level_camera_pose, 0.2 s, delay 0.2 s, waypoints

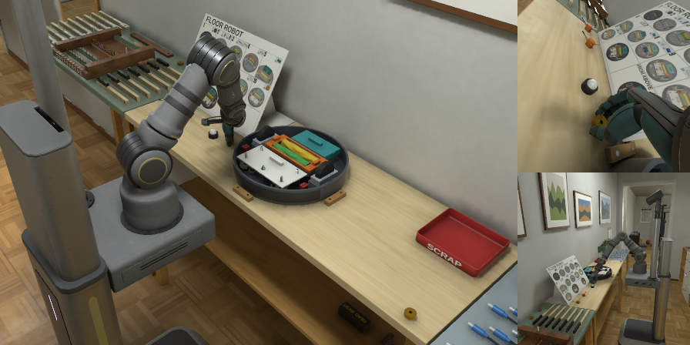R -87 908 1417, 0 100 0, -3 0 100, 18, tips 13 23 104, 20 53 105, 5 55 105. Base. Camera 922, 0 59 81, 100 -1 0
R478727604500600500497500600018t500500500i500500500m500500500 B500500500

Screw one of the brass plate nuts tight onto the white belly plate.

R478722604500600500498500600003t501508498i499497499m500496499 B501499500
